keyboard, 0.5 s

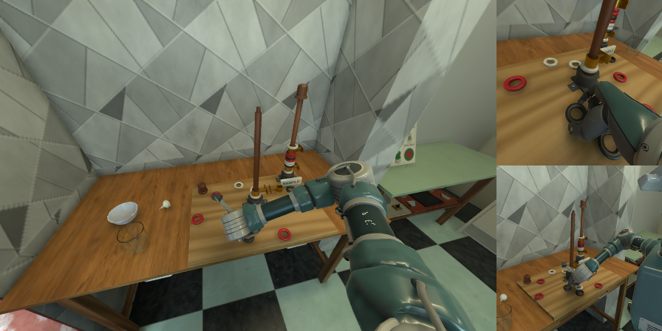R -38 574 427, -32 90 30, 68 0 73, 28, tips 16 18 124, 15 78 125, 7 44 66, -9 40 58, -21 40 53. Base. Head -25 35. Camera 609, 0 58 81, 100 0 0

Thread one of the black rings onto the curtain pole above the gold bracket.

> d1 r13 w1 q1 x15 index 1 -2 0 middle 0 1 -2 ring -1 1 -1 little 0 1 -1
